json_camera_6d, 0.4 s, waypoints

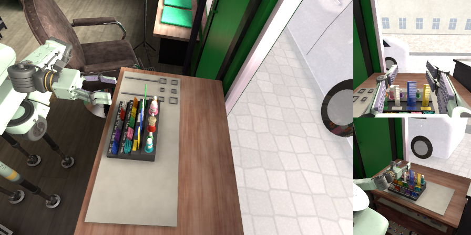R -215 -90 618, 99 11 11, -3 82 -58, 65. Base. Camera 798, 16 -56 -81
{"arm": {"position": [-0.215, -0.090, 0.618], "rotation": [0.159, -0.568, -0.808, -0.027, 0.815, -0.579], "gripper": 0.065}, "base": [0.000, 0.000, 0.000]}

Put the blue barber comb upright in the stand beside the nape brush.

{"arm": {"position": [-0.217, -0.092, 0.615], "rotation": [0.154, -0.559, -0.815, -0.025, 0.822, -0.568], "gripper": 0.065}, "base": [0.000, 0.000, 0.000]}
